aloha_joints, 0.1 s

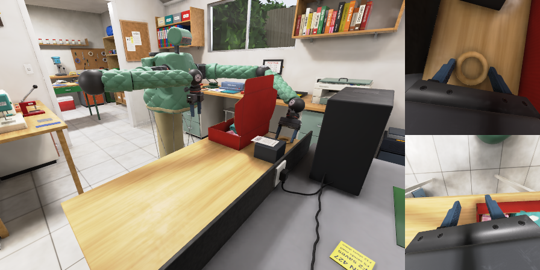R joints 98 67 -95 138 -87 89 62, 520 -270 153, 0 0 -100, -16 99 0, 56. L joints 91 23 -109 68 127 -53 -62, 961 5 17, -1 -54 -84, -100 2 0, 77. Torso joints 575. Base. Camera 1289 -1026 468, -63 67 -39, 73 68 -2
[1.585, 0.406, -1.897, 1.189, 2.225, -0.928, -1.075, 0.70, 1.707, 1.175, -1.666, 2.415, -1.523, 1.553, 1.081, 0.51, 0.575, 0.000, 0.000, 0.000]

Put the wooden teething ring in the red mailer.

[1.601, 0.409, -1.909, 1.195, 2.239, -0.931, -1.075, 0.66, 1.710, 1.175, -1.664, 2.415, -1.518, 1.555, 1.081, 0.51, 0.573, 0.000, 0.000, 0.000]
